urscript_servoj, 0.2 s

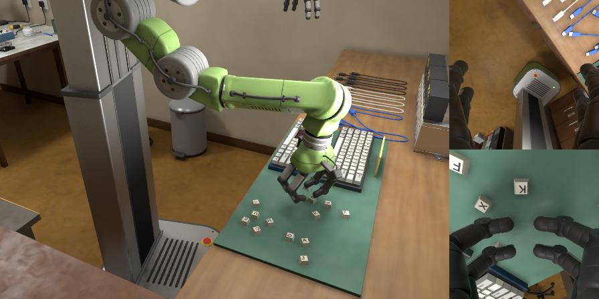R joints 8 -6 40 59 143 119 -82, 480 -233 838, -5 7 -100, -82 -57 0, 20, tips 18 -18 130, 18 18 131, -18 18 131, -18 -18 131. L joints 39 -5 93 30 106 163 -168, 424 476 1116, 0 0 -100, 56 -83 0, 126, tips 18 74 147, 18 -74 147, -18 -74 147, -18 74 147. Torso joints 807. Base. Camera 429 -938 1378, -17 84 -52, 98 20 0
servoj([0.1309, -0.1021, 0.7033, 1.0247, 2.5043, 2.0737, -1.4352]) # right
rq_move(215) # right
set_thumb([0.018, -0.018, 0.130]) # right
set_index([0.018, 0.018, 0.131]) # right
set_middle([-0.018, 0.018, 0.131]) # right
set_ring([-0.018, -0.018, 0.131]) # right
servoj([0.6832, -0.0926, 1.6279, 0.5271, 1.8569, 2.8529, -2.9402]) # left
rq_move(0) # left
set_thumb([0.018, 0.074, 0.147]) # left
set_index([0.018, -0.074, 0.147]) # left
set_middle([-0.018, -0.074, 0.147]) # left
set_ring([-0.018, 0.074, 0.147]) # left
set_torso([0.807])
set_base([0.000, 0.000, 0.0000])

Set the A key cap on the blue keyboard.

servoj([0.2521, -0.0650, 0.6701, 1.0008, 2.5168, 2.0248, -1.4272]) # right
